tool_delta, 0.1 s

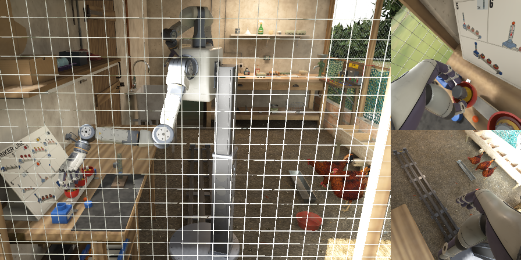R -141 221 2012, -34 92 19, 82 18 55, 96, tips 15 -12 123, 21 106 124, 4 106 125, -13 107 122, -28 104 102. L -520 620 1173, 0 100 1, 46 -1 89, 36, tips 15 -22 124, 24 -72 125, 6 -73 126, -10 -41 64, -21 -39 58. Base. Camera 1571, 0 31 95, 100 -1 0

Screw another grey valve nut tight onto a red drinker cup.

R500500500 L500499500501499450501t500501500i500499500m500500500r500500501l500500501 B500500500
